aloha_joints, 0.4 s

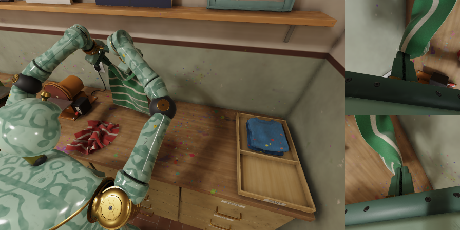R joints 131 13 -74 66 -139 120 -63, 631 -65 357, 53 8 -84, 82 -27 50, 2. L joints 131 18 -79 61 119 -112 -22, 673 123 359, 58 -6 -82, -79 20 -57, 2. Torso joints 219. Base. Camera -4 -439 738, 70 22 -68, 29 -96 -1
[2.292, 0.307, -1.379, 1.069, 2.069, -1.959, -0.389, 0.02, 2.279, 0.230, -1.298, 1.158, -2.427, 2.101, -1.105, 0.02, 0.219, 0.000, 0.000, 0.000]

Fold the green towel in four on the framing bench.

[2.292, 0.308, -1.376, 1.079, 2.057, -1.950, -0.391, 0.02, 2.284, 0.233, -1.304, 1.162, -2.429, 2.105, -1.109, 0.01, 0.219, 0.000, 0.000, 0.000]
